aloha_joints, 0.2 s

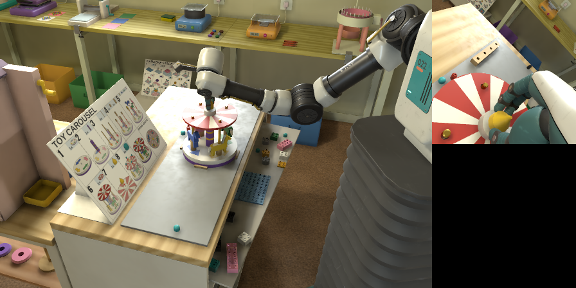R joints 32 19 78 -22 -111 85, 470 -478 1009, 1 0 -100, -23 -97 0, 21, tips 16 27 124, 24 63 125, 6 63 126, -10 43 56, -22 41 51. Torso joints 448. Base. Camera 601 656 1652, -11 -81 -58, -99 13 0
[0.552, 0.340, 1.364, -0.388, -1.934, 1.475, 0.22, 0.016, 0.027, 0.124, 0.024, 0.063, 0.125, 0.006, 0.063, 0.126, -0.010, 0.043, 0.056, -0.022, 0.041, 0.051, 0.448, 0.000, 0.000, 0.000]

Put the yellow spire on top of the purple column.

[0.560, 0.339, 1.349, -0.386, -1.950, 1.492, 0.06, 0.015, 0.037, 0.121, 0.023, 0.056, 0.123, 0.006, 0.057, 0.123, -0.011, 0.042, 0.056, -0.021, 0.041, 0.051, 0.448, 0.000, 0.000, 0.000]
